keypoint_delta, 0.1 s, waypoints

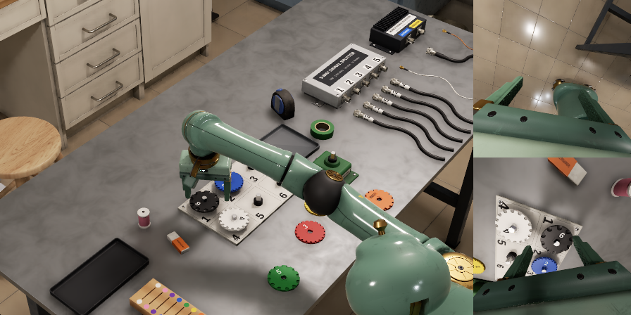R -41 1265 1313, 4 99 10, -99 3 11, 80. L -75 1340 595, 0 100 0, 50 0 87, 110. Camera 2121, 1 66 75, 100 -2 0

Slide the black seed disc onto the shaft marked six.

R492510490499496531501490543 L500500500500500500501500500
